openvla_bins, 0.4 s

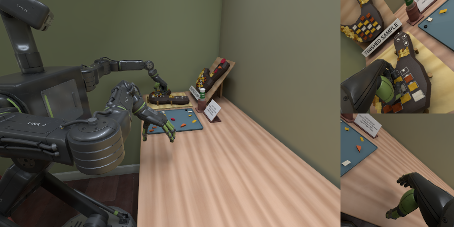R -48 94 708, 3 91 41, 100 -6 5, 88, tips 15 -5 124, 21 98 125, 4 98 126, -12 99 122, -28 99 105. L -69 -133 1298, -14 91 40, -98 -8 -17, 3, tips 18 -33 107, 18 -59 108, 7 -44 65, -10 -42 57, -21 -41 52. Base. Camera 461, -4 -91 -41

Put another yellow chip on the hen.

128 128 128 128 128 128 234 128 128 128 128 128 128 128 128 128 128 128 128 128 128 128 128 128 128 128 128 128 19 128 131 128 128 126 128 128 128 128 128 127 129 128 128 128 128 128 128
